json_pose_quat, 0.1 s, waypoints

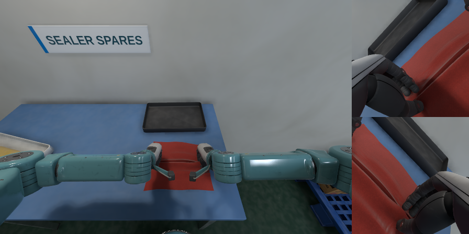R 408 -105 816, 0 1 -100, 100 9 0, 17, tips 15 30 125, 21 62 126, 4 61 126. L 410 77 816, 2 0 -100, -100 5 -2, 18, tips 15 -33 124, 22 -63 127, 4 -69 125. Base. Head 0 46. Camera 155 0 1347, 70 0 -72, 0 -100 0
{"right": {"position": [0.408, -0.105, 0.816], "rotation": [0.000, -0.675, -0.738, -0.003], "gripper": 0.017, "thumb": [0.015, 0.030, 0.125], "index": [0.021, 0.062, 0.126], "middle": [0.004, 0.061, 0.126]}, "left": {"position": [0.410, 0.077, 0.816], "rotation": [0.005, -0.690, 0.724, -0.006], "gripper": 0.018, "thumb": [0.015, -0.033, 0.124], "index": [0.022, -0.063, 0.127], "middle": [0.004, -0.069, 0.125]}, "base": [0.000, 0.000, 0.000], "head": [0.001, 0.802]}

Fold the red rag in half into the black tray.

{"right": {"position": [0.407, -0.106, 0.812], "rotation": [-0.003, -0.675, -0.737, -0.002], "gripper": 0.009, "thumb": [0.015, 0.035, 0.125], "index": [0.021, 0.058, 0.126], "middle": [0.004, 0.057, 0.125]}, "left": {"position": [0.408, 0.077, 0.813], "rotation": [-0.002, -0.689, 0.725, -0.002], "gripper": 0.002, "thumb": [0.015, -0.036, 0.125], "index": [0.021, -0.061, 0.125], "middle": [0.004, -0.068, 0.126]}, "base": [0.000, -0.001, 0.000], "head": [0.017, 0.806]}
